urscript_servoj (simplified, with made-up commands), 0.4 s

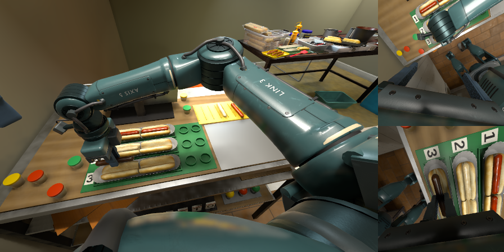R joints 97 1 -102 84 -81 80 5, 424 72 95, 0 -1 -100, 97 -24 0, 17. L joints 125 38 -82 104 -54 109 21, 350 140 374, 0 -1 -100, -80 -60 1, 110. Torso joints 406. Base. Head -24 44. Camera 104 -33 477, 66 -29 -70, -41 -91 0
right: servoj([1.7006, 0.0167, -1.7823, 1.4580, -1.4163, 1.3903, 0.0798])
right: rq_move(216)
left: servoj([2.1755, 0.6669, -1.4313, 1.8139, -0.9489, 1.9086, 0.3664])
left: rq_move(0)
set_torso([0.406])
set_base([0.000, 0.000, 0.0000])
set_head([-0.4183, 0.7692])

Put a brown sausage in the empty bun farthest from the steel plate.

right: servoj([1.6689, 0.0037, -1.8038, 1.4466, -1.4409, 1.3645, 0.0713])
right: rq_move(219)
set_base([0.000, 0.000, 0.0002])
